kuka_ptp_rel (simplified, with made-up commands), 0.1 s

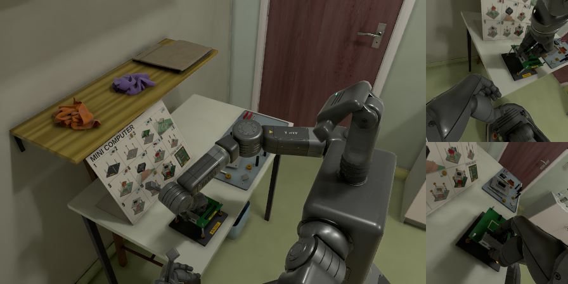R joints 93 -16 -100 61 83 -115 166, 453 77 95, 4 2 -100, 0 -100 -2, 14, tips 16 27 124, 25 57 125, 7 56 123, -10 43 56, -22 41 51. L joints 37 88 -50 118 118 -47 22, 332 256 95, -42 -66 -62, -90 23 37, 20, tips 15 -29 124, 21 -64 125, 4 -64 125, -12 -65 122, -27 -67 109. Torso joints 249. Base. Camera 43 653 990, 37 -67 -64, -87 -49 0

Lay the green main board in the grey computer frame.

R: PTP_REL {A1 -0.07, A2 -0.37, A3 -0.05, A4 -0.89, A5 0.20, A6 -0.37, A7 -0.56}
R: GRIP(1.0)
R: SET_thumb({thumb_x -1.0, thumb_y -20.0, thumb_z 6.0})
R: SET_index({index_x 2.0, index_y 6.1, index_z 3.0})
R: SET_middle({middle_x 1.0, middle_y 6.1, middle_z 3.1})
L: GRIP(19.5)
